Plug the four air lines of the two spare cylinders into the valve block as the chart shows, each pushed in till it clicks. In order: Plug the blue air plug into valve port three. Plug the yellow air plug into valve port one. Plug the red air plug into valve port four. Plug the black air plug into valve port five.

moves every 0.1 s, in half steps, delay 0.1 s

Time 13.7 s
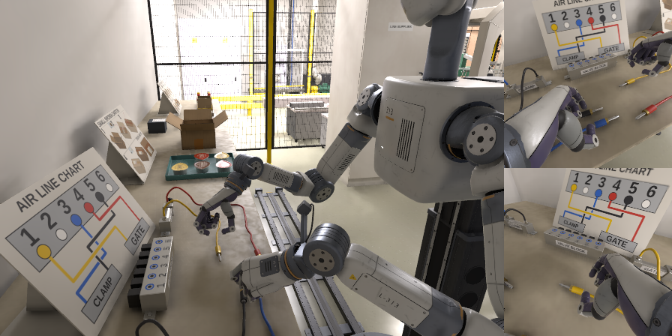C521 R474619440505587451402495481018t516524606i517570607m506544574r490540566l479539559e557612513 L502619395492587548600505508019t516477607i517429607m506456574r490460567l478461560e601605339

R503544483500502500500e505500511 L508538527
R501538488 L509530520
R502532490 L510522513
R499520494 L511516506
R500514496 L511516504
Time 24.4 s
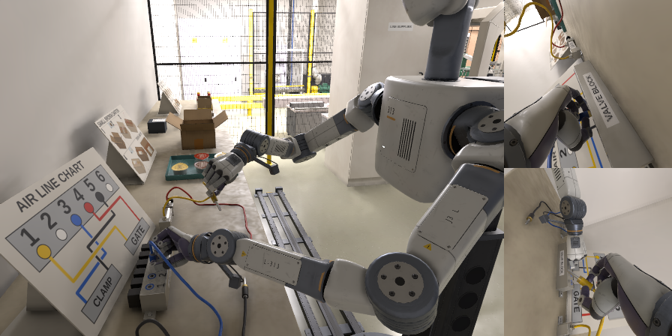C521 R469592452436575480483462409003t521533607i518556609m506545563r490543556l478542551e546588548 L439614405410537477524498403000t513462604i519439607m506455563r490457556l478458551e554584349

L500512500
L500502500
L500494500
L500494500
hold
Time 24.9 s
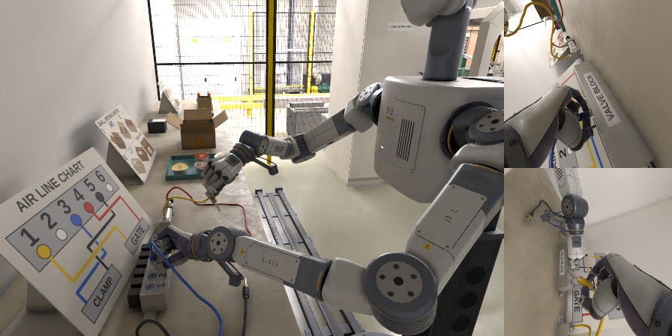C521 R468593452437575480483462409003t521533607i518556609m506545563r490543556l478542551e546588548 L439613405411538477524497403000t515462604i519439607m506455563r490457556l478458551e554583348

Rt498510495 L500496500
hold
hold
hold
hold
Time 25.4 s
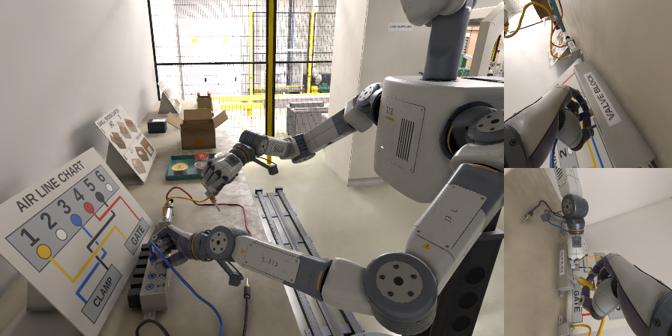C521 R468593452437575480483462409003t520533607i518556609m506545563r490543556l478542551e546588548 L439613405411538477524497403000t515462604i519439607m506455563r490457556l478458551e554583348

hold
hold
Lt502491495i501510495
L500498500t499500500i500501500
Lt500502501i500498500
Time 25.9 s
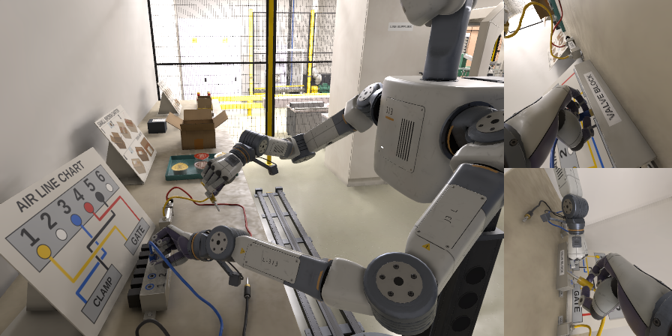C521 R468593452437575480483462409003t520533607i518556609m506545563r490543556l478542551e546588548 L439613405410538477524497403000t515462604i519438607m506455563r490457556l478458551e554583348

Lt500504501i500496500
Lt500510501i499491500m500501503r500501502l500501501
Lt500512502i498491500m500501507r500504503l500501504
Lt501509501i498496500m500502507r500501505l500501503
Lm500500506r500501504l501501505
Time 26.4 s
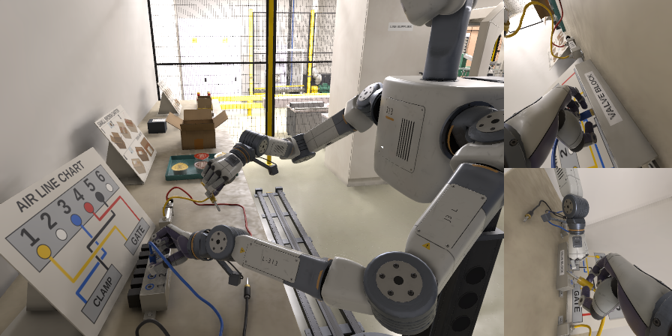C521 R468593452437575480483462409003t520533607i518556609m506545563r490543556l478542551e546588548 L439613405411538477524497403017t515474606i518429608m506456568r490460558l478460554e554583348

Lm500500503r500499505l501501504
L502504499t501501500m500500503l501501504
L505504502m500499504r500500503l500500502
L510502502m500499504
L518494505m500499504r500500502l500500501
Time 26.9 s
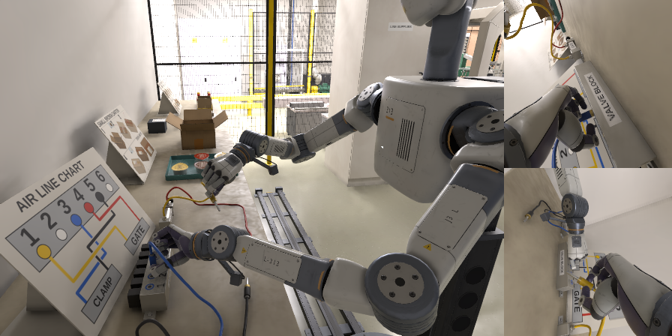C521 R468593452437575480483462409003t520533607i518556609m506545563r490543556l478542551e546588548 L440613406411538477524497403019t517477606i517429607m506456573r490459564l479461559e555583348

L527484507m500500501r500501501
L538468511m500500499
L547450512502500499500
L555438506506498495500
L560432492514496492500
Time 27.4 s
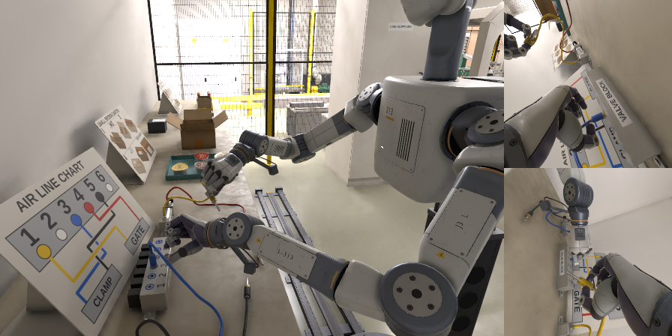C521 R468593452437575480483462409003t520533607i518556609m506545563r490543556l478542551e546588548 L448605408411539477524497403019t517477606i517429607m506456574r490460566l478461560e559584344

R499500492501500502500 L561440470520496486500
R494500481504498505500 L559454447527494483500
R488498459509496509500 L555468422531492481500
R480496437513496514500 L551482404533492481500
R476494412517496519500 L548488393531494481500
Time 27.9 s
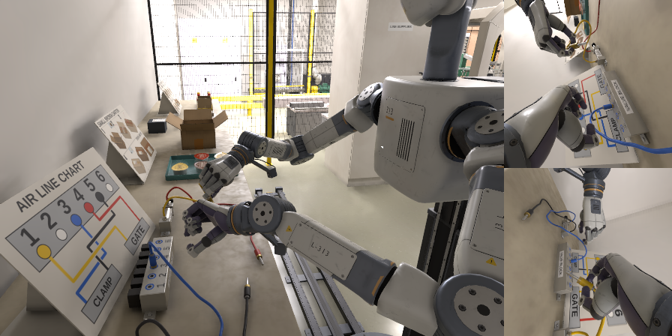C521 R467593446434573482486465407003t519533607i518556609m506545563r490543556l478542551e544589544 L464594396418554482530514406019t517477606i517429607m506456574r490460566l478461560e569579330

R472490394522494523500t499511494i503487492 L544494390527494483500
R471488388522492525500 L543496391526494484500
R470486391522492523500t499513492i503485490 L541498396523494483500
R471488392522494523500t500517491i504483488 L539496401524494485500
R468492391522492525500t500518489i504481486 L536496411522496486500
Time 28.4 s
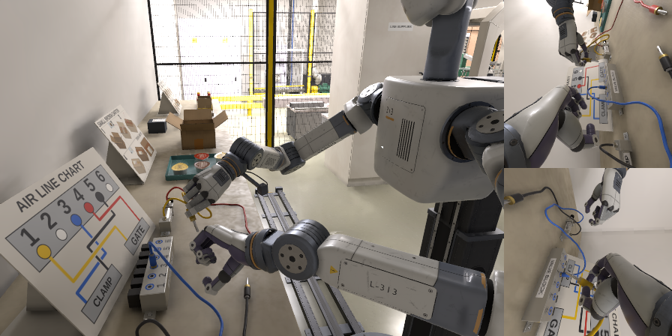C521 R459589420422562490497480402002t519533606i519556609m506545563r490543556l478542551e532589521 L475593370428569492538530412019t517477606i517429607m506456574r490460566l478461560e588563313

R464502391523492527500t501520487i505479484 L531496422519496489500
R456518397523492527500t501521487 L522496446514496492500
R453534411523492527500 L514498467510498493500
R452546434519492522500i505478484
R458548455515494518500
